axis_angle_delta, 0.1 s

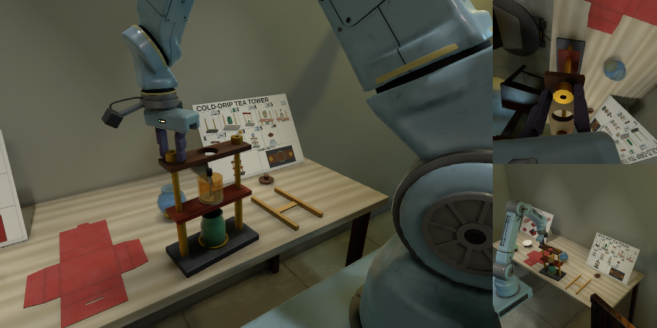R 520 143 274, 0 0 -100, 89 45 0, 35. Camera -17 282 477, 78 -48 -40, -52 -85 -1

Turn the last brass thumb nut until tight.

position: -0.6 0.5 0.0; rotation: -0.01 0.00 1.00 27.5
